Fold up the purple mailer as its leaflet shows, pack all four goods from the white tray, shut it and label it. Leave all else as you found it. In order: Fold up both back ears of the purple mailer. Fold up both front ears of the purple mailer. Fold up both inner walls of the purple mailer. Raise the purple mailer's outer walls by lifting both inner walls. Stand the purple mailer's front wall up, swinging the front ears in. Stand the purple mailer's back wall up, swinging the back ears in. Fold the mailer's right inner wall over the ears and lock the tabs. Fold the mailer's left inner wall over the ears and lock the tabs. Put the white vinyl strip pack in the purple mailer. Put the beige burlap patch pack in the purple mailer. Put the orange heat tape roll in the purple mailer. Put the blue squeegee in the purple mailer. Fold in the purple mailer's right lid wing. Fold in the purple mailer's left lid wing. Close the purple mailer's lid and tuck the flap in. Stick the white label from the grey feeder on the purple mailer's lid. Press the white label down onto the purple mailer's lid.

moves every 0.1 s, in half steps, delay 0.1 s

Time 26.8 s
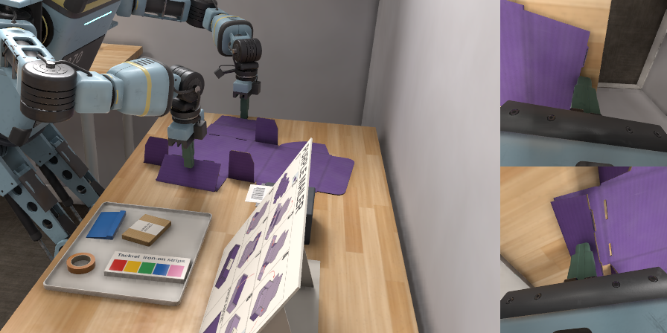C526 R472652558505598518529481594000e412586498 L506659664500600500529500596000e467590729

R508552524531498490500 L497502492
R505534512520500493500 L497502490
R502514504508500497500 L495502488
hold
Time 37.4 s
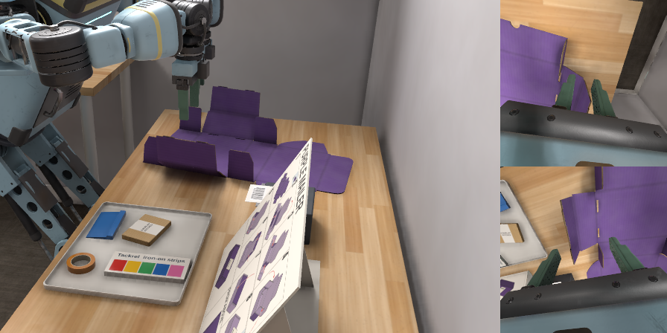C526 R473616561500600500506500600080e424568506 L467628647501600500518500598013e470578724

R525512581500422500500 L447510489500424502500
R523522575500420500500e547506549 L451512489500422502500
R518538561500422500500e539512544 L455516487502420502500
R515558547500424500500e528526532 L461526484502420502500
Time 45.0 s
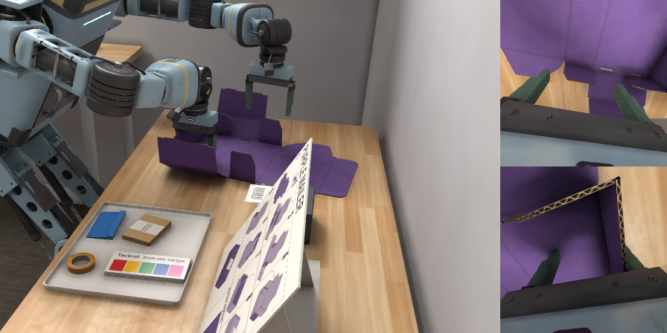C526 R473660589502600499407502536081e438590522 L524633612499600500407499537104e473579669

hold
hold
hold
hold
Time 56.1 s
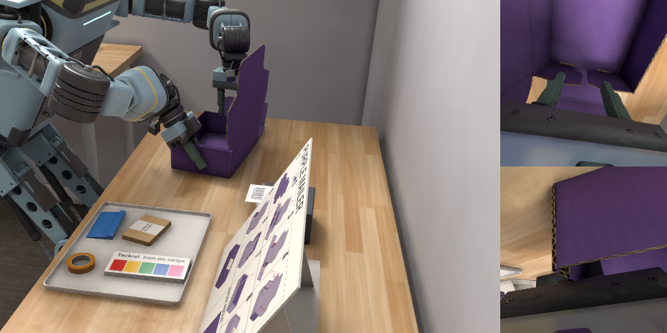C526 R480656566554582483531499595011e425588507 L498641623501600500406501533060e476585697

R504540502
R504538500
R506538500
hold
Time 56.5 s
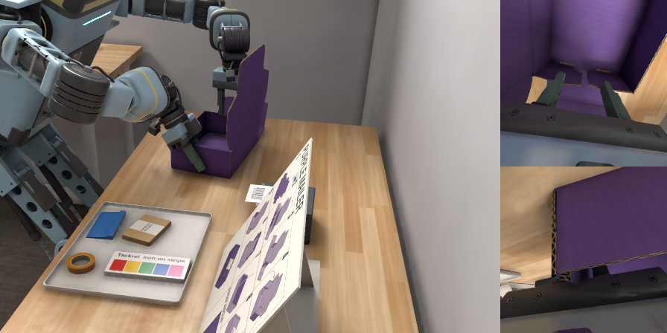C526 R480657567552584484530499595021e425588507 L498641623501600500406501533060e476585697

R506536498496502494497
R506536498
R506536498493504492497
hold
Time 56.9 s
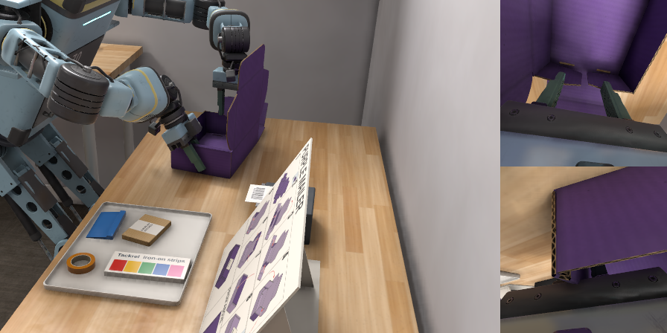C526 R480657567552584485530498595016e425588507 L498641623501600499406501533060e476585698

hold
hold
R506526498493502492504e511510513
R506514498
R506504498
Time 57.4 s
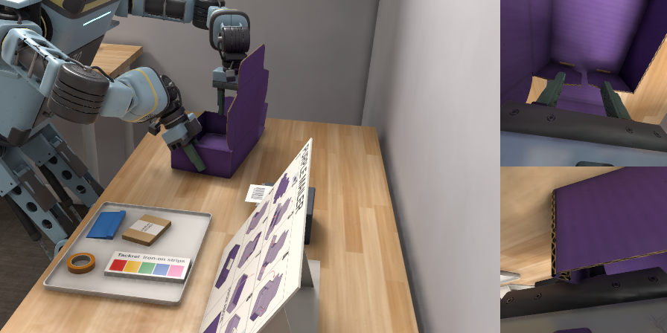C526 R480657567552584485530498595019e425587507 L498641623501600499406501533060e476585698

R504496498494504494493
R504496500
R504500502498502494495
R504502502498500496500
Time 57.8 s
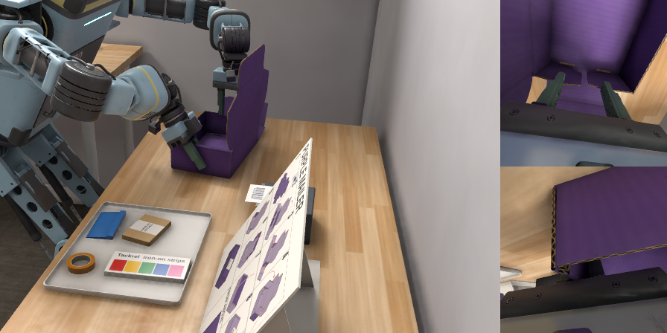C526 R480655567553583483531500595010e425587508 L498641623501600500406501533060e476585698

R504502500498500498497
hold
R504502500500502498497
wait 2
R504514500
R504524500
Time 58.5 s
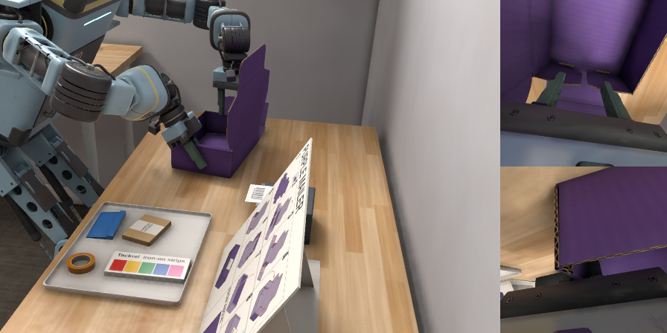C526 R480655567554582483531500595009e425587508 L498641623501600500406501533060e476585698

R504532500
R504540500
R504544500
R502546500500502500510
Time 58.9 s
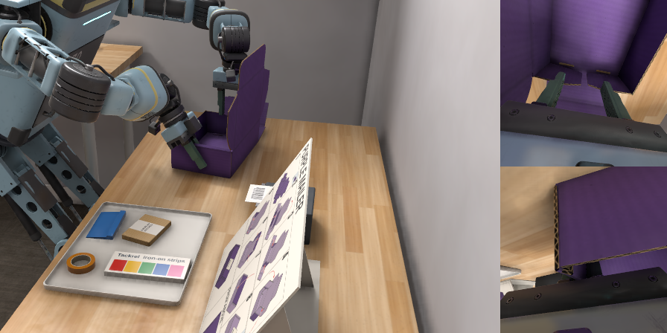C526 R480656567555582482531500595009e425588508 L498641623501600499406501533060e476585697

R502550500500502500504
R502550500
R504544498
hold
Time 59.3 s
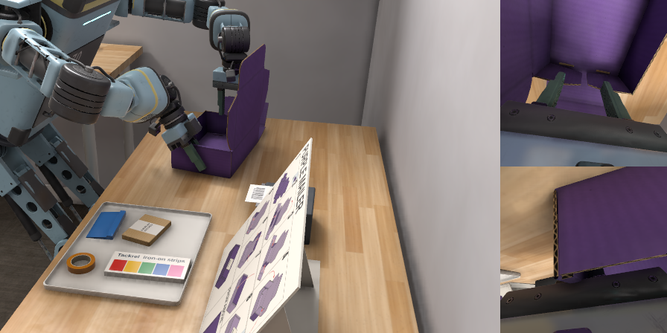C526 R480657567553584484531499595013e425588507 L498641623501600499406501533060e476585697

hold
R506530496 L496472502
R506520496493502492500e507508508 L490434505500502502500
R506518496 L485416511498512500500
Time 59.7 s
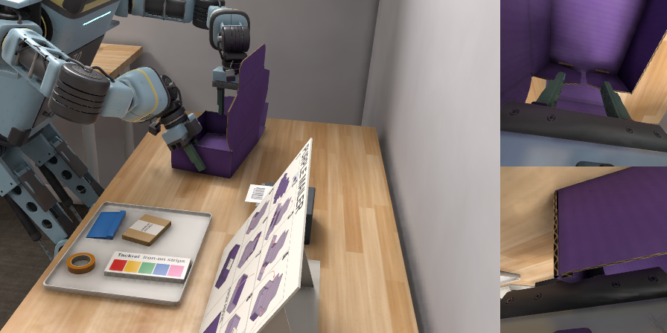C526 R480657567551584485531498595013e425588507 L497637624501600500406501533060e476582699

R506518496 L479428519494528500500
L488452527490550499500
L500470532486570499500
L504480536482580499500
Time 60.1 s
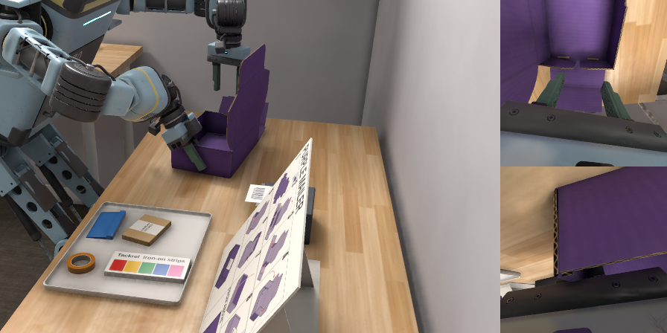C526 R480657567553583484531499595013e425587508 L493623629501600494419504558060e475577708

L508486538480580497500
L513492543478580495500e482510563
L521500549474578494500e475514574
L534512560463568490500
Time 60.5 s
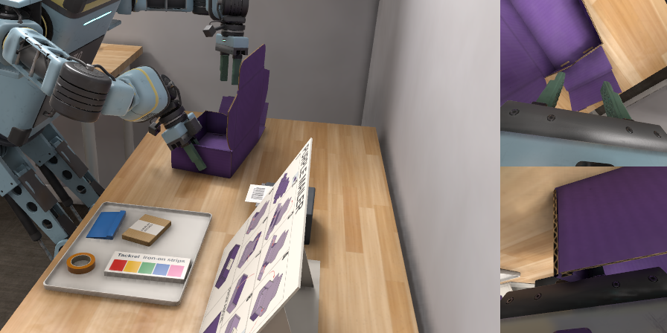C526 R480657567553583484531499595013e425587508 L495620637496598479466518592060e471580723

L545524569457560491500
L549534573453554491500
L549540569453550491500
L538550554459538493500
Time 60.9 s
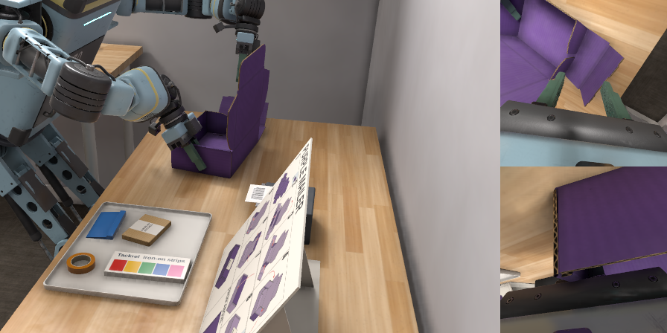C526 R480657567553583484531499595013e425587508 L503625652487587453508549587060e461590738

L524562535466526496500
L513580511472514502500
L504592498478506505500
L499566492488502503500
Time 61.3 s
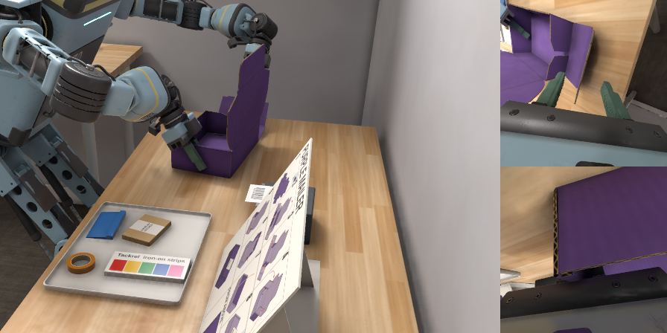C526 R480657567553583484531499595013e425587508 L508639658479573435522568570060e457601739

L500526496
hold
hold
hold
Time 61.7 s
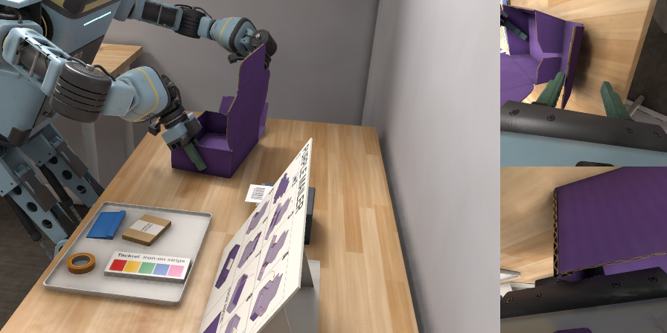C526 R480657567553583484531499595013e425587508 L507645658478571433523570567060e457603739

hold
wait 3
L505490514500498502500
L510486529
L512504535500498500500
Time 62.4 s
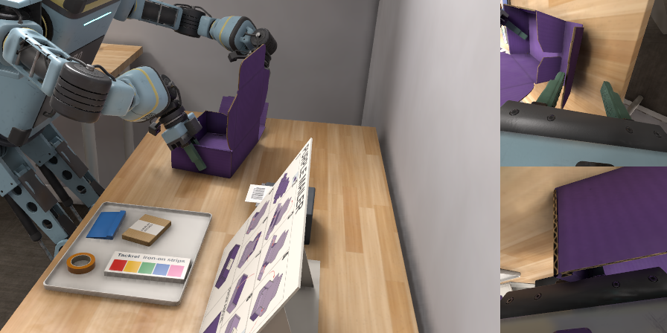C526 R480657567553583484531499595013e425587508 L508643661478571433521571568060e456602740

L510526527
L507526516
L504512506
hold
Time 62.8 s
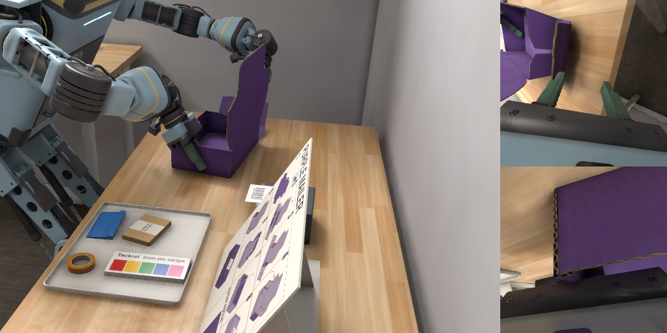C526 R480657567553583484531499595013e425587508 L509647665479571433521571568060e455603741

hold
L492510468
L484516439e509506483
L479518425
L481514429
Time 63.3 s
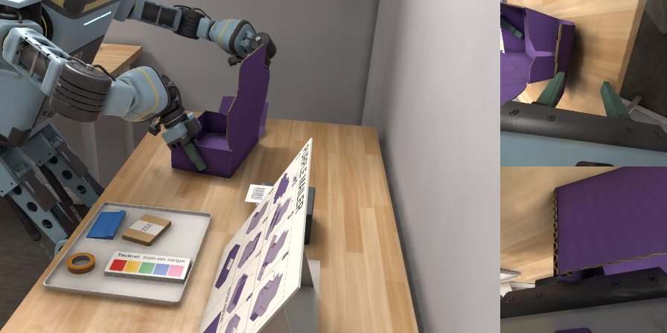C526 R480657567553583484531499595013e425587508 L507649656479571433521570568060e457604738

L480512433
L482506437
L484500443
L487492449
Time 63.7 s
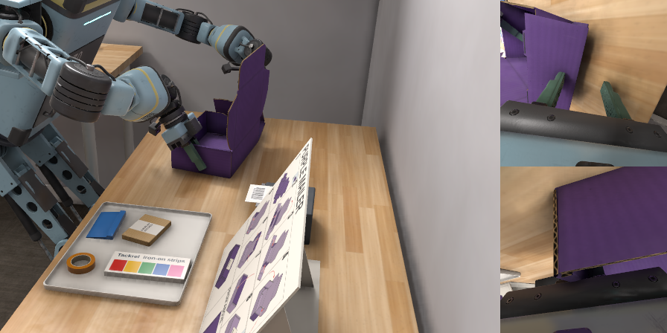C526 R480657567553583484531499595013e425587508 L503650643479571433521571568060e459606733

L487482457
R504522498 L487478457500500500489
L487472457
L489472461
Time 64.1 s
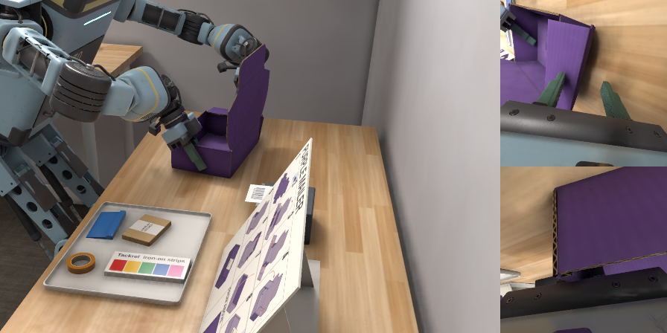C526 R480657567553583484531499595013e425587508 L500645634479570432521571567049e462605730

L496482474
L499494490
hold
hold
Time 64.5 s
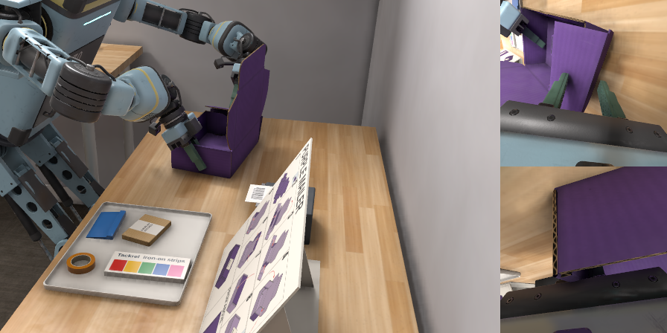C526 R480657567553583484531499595013e425587508 L498641630479571432521571567049e463604728

hold
hold
L497496478500500502493
L491490458502500500500e517488477
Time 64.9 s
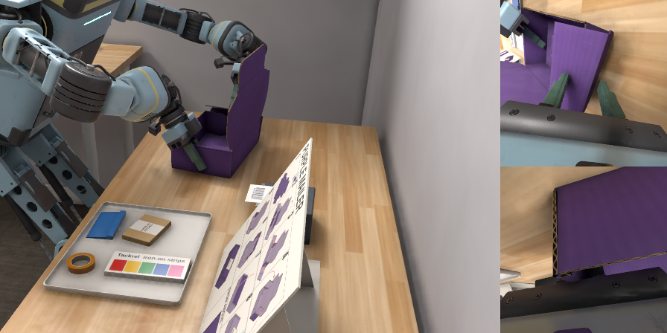C526 R480657567553583484531499595013e425587508 L498641630479571432521571567048e463604727

L491496458513498487496e521476477
L496506470525494476500
L501512482530492470500
L503516492532492468500
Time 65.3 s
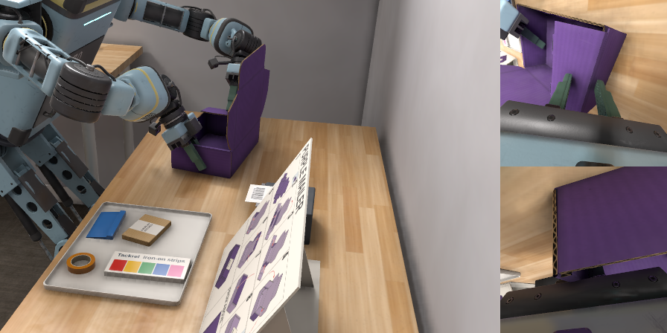C526 R480657567553583484531499595013e425588508 L496640622490580441527559576038e467598723

L506518494532490466500
L506518494532490462500
L508518493529490460500
L508518495527490460497
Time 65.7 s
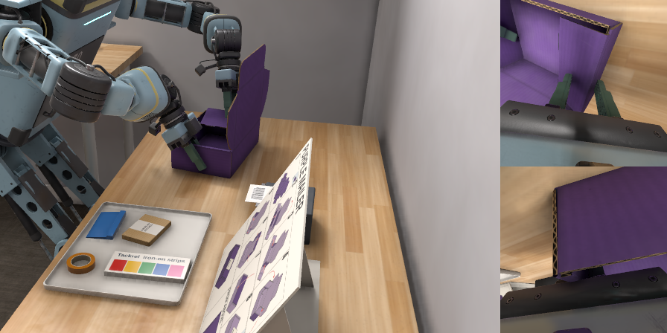C526 R480657567553583484531499595013e425588508 L497643621517591462533531589038e471593716

L510522495525490460490
L510522495521490461505
L508526495514494467508
L510530507508496473493
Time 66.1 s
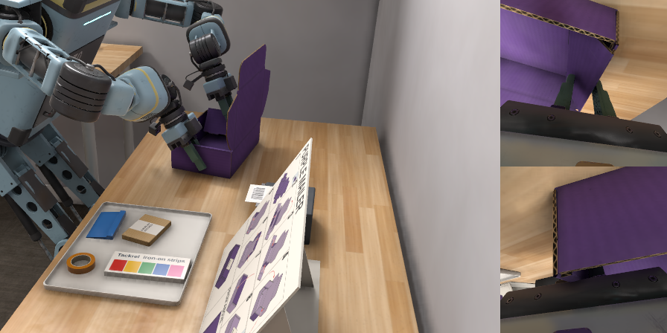C526 R480657567553583484531499595013e426588508 L498646621547586480531505595041e473593708

L511534513503498486493
L507538512502498496493
L507530512
L505520510502498502493
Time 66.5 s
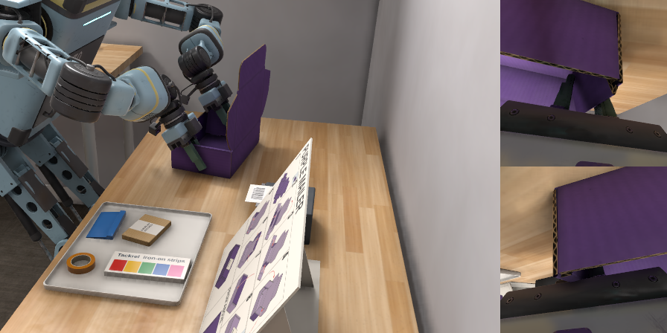C526 R480657567553583483531499595013e426588508 L500651622555581482530500595022e472596708

hold
L504510504502500502493
hold
L504508502502500502494
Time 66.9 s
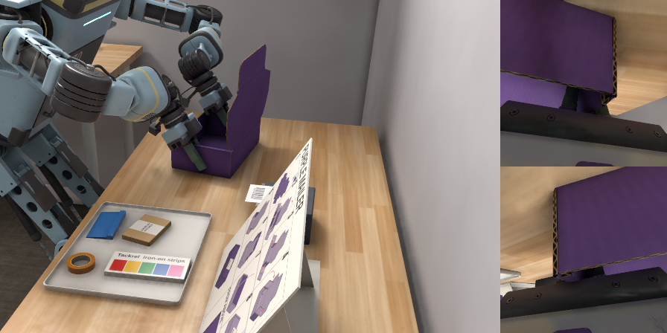C526 R480657567553583483531499595013e426588508 L500652623555581482530500595015e472596709

hold
hold
L502506500500498502495
hold
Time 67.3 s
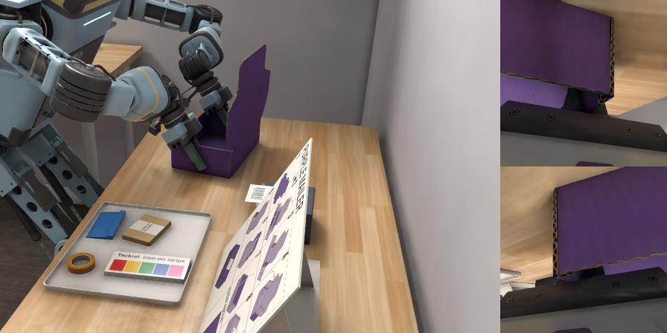C526 R480657567553583483531499595013e425588508 L500653623555582482531500595011e472596709

hold
hold
L502506498502500502496
L502506498502500502504
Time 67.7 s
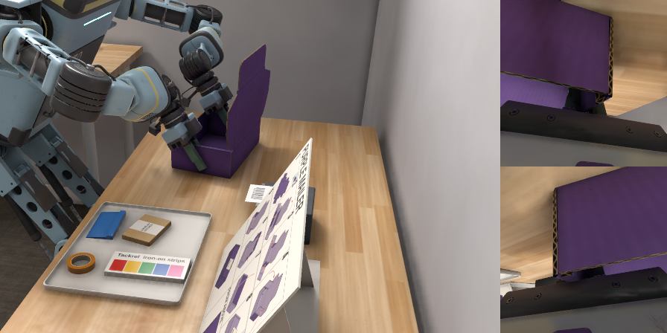C526 R480657567553583483531499595013e425588508 L500653624555582482531500595009e472596709

L502506496500498502504
hold
hold
hold
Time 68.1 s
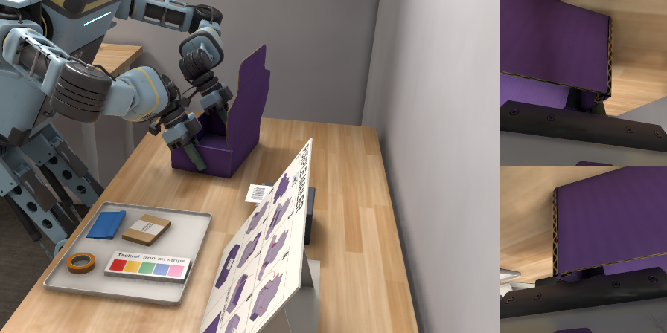C526 R480657567553583483531499595013e425588508 L500653624555582482531500595009e472596709

hold
hold
hold
L502516498500498500506
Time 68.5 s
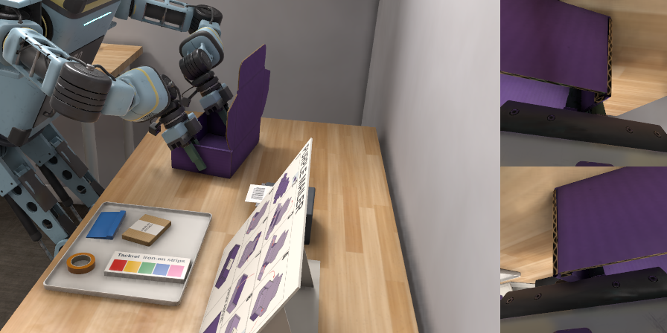C526 R480657567553583483531499595013e425588508 L500653624555582482531500595009e472596709

L502526498
L502536500
L502542500
L502544500
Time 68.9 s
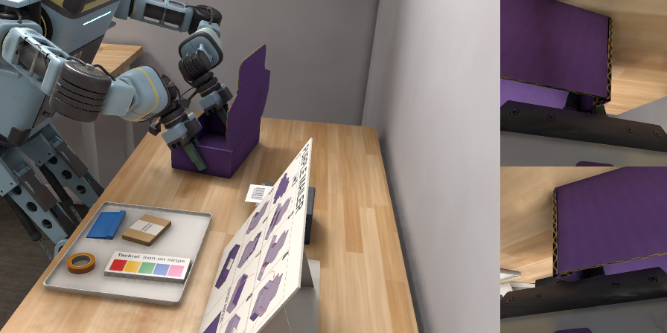C526 R480657567553583483531499595013e426588508 L500653624556581482531500595009e472597709

L502544500500498506510
L502546500500498504504
L504542500
hold
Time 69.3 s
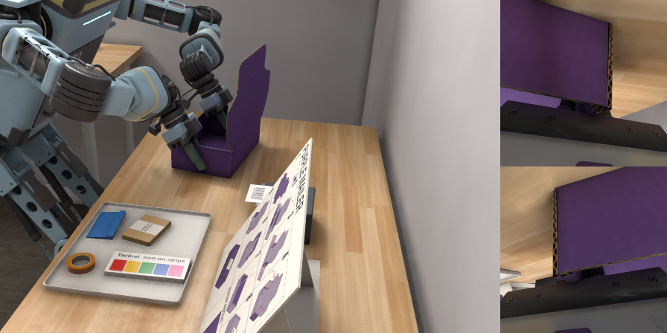C526 R480657567553583483531499595013e426588508 L500655623553583482531501595013e472597709

hold
hold
L508528501502498494506
L508516501
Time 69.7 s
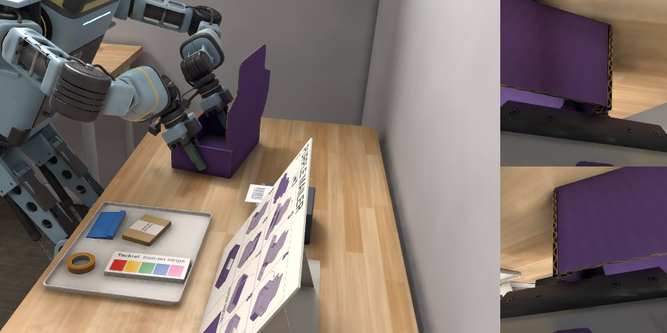C526 R480657567553583483531499595013e426588508 L499655623552584482531502595013e472597709

L508504499
L508496499499498492481
L508496499
L506500500
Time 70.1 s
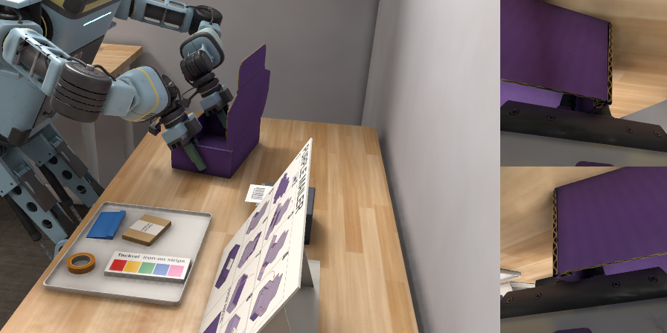C526 R480657567553583483531499595013e426588508 L500654624553583483530500595009e472597709

hold
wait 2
L504510498500498498506
L504520498
L504528498
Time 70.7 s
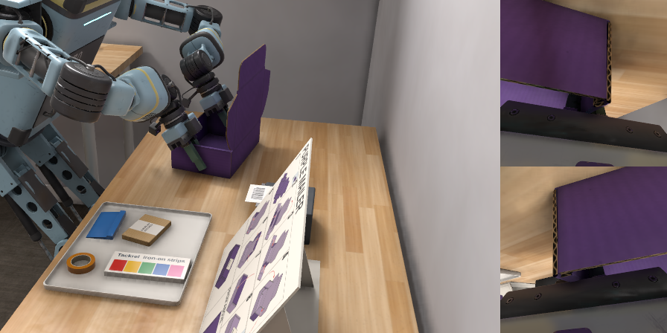C526 R480657567553583483531499595013e426588508 L500654624554583483531500595009e472597709

L504536500
L504540500
L504542500500498500510
L504544500500498500504
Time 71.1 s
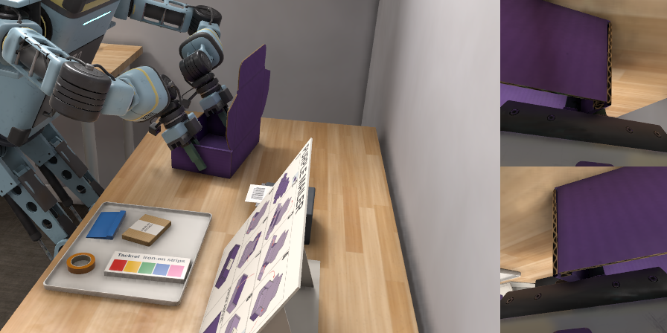C526 R480657567553583483531499595013e426588508 L500655624554582483530500595016e472597709

L504542500
hold
hold
hold
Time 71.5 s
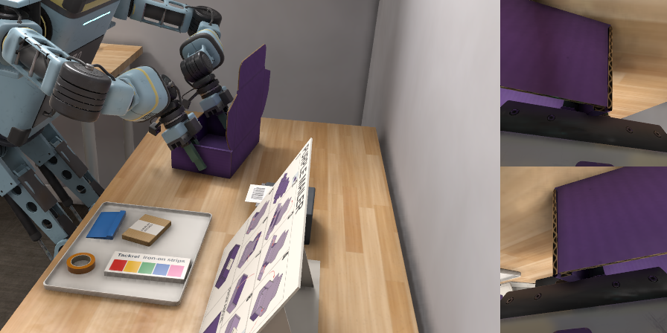C526 R480657567553583483531499595013e426588508 L499655623552584482531501595013e472597709

R508512497498500496523 L508520499499498492522
R510506499498498496500 L508504499
R512504499 L508500499
R508498497 L506496500
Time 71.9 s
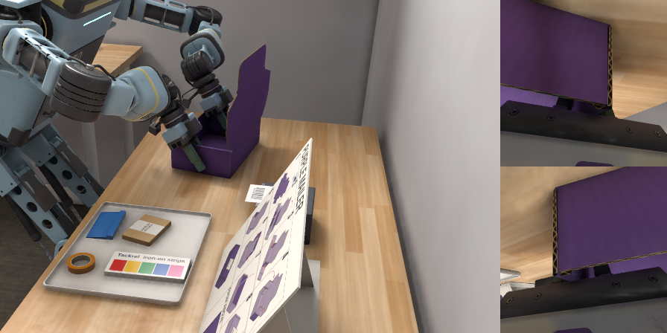C526 R481656567553583484530499595036e426587508 L500654623553583483530501595035e472597709

R500462498 L502460502
R496420498e495454490 L498418502500500498500
R488402501500500502500e493440486 L492402505500500502500
R480412497503500508500e487450487 L487414513503500508500
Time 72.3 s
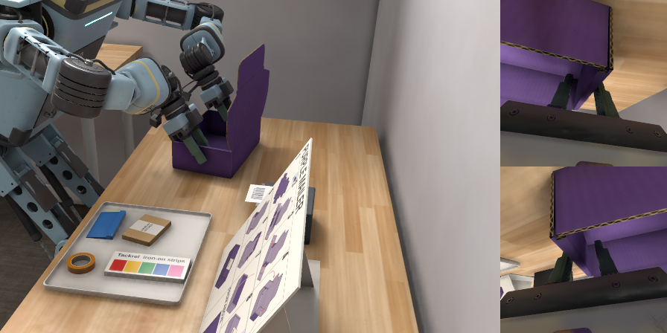C526 R481645567555582483530500595036e425580506 L500643624554582483530500595035e473590710

R461426488506500524500e475454478 L476426532507500522500
R443434480511500539500e464450472 L465432550512500537500
R428436475515500547500e456456471 L456434561515500547500
R426438477515500547500e458464475 L456436561515500547500
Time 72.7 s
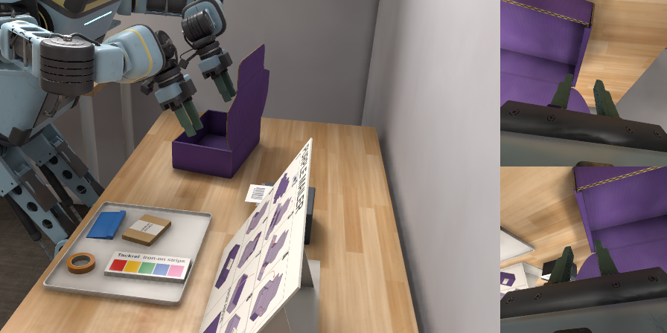C526 R471629564537592488530500595036e417570500 L493627632537592488530500595035e473579716

R453460485510500531500 L470458538510500531500
R484488495 L489486515
R498502500
L502502500
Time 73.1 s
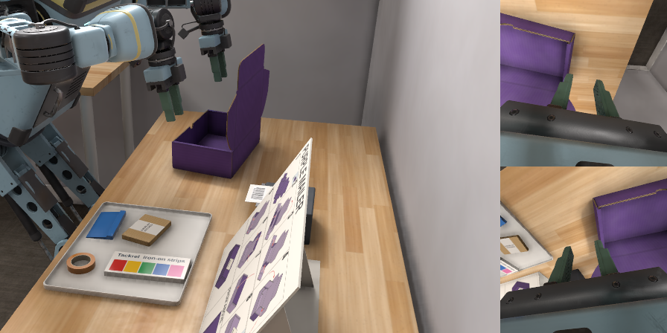C526 R463621561520598494530500595036e414567498 L488619639520598494530500595035e472576719

hold
hold
R498500500 L498502500
hold
R498500500
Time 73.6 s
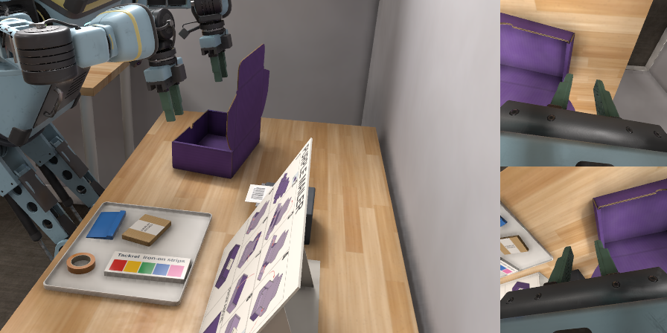C526 R463621562520598493530500595036e414567498 L488619638520598494530500595035e472576718

L500502502
hold
L500502500
R499506480500488504540 L495496512495488508525
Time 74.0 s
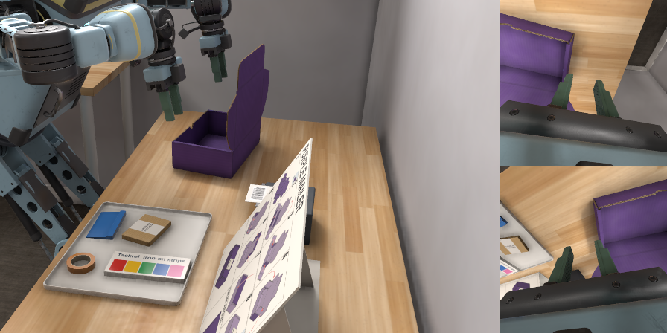C526 R463621562520598493530500595036e414567498 L488620639520598494530500595035e472576719

R499516448499464510540 L486484539485470521500
R499522424499448514540 L480476557478456529500
R498524414499444516537 L478474562476452534500
R498524408499444516500 L478474562476452534500
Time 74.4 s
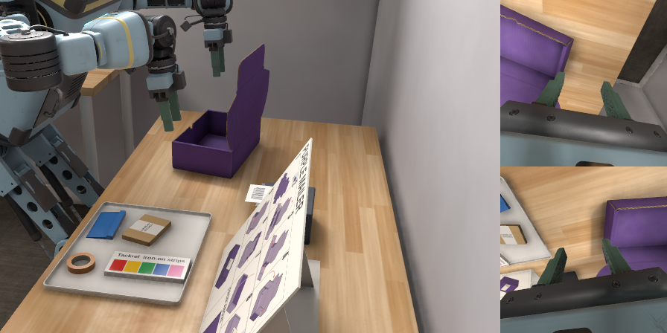C526 R462625550514599498503502600074e403570492 L485616647507599485506515599060e466578732

R497524398497446516500e449506479 L480472561476452534500
R497522390497458514500 L480472559476452534500
R499520384499474512500 L480472559476452534500
R496518380501492508500 L485480547482464527500
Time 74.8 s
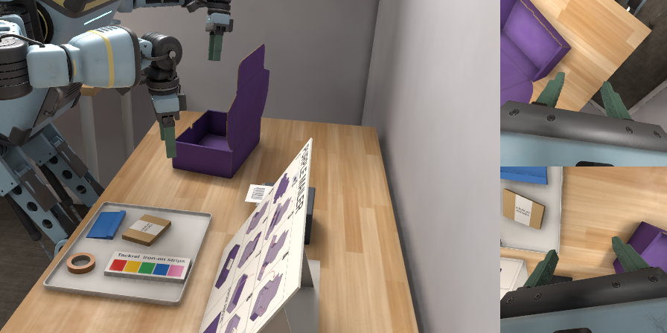C526 R462629527503600500469501595089e393572489 L480610661491594467465529589060e454579750

R498512378500510504500 L495488522493482514500
R498510378498524502500 L500498504498496504500
R500510378498530500500
R498508378498532500500e482498495
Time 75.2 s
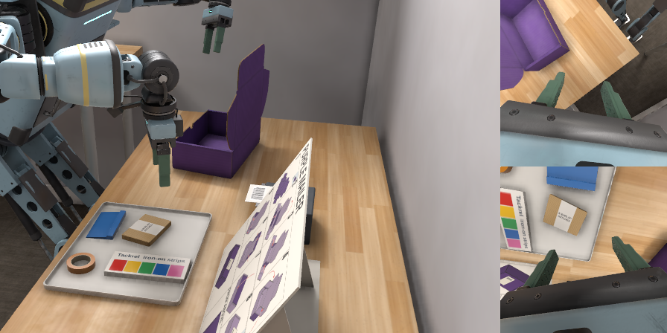C526 R462632501500600500478499598089e386574487 L479608665487590459452530582060e450579753

R498506380500534500500e494496496 Le502496498
R498506380500534500500e504502502
R500508380498532500500e514502503
R500510408498524500500e518500503
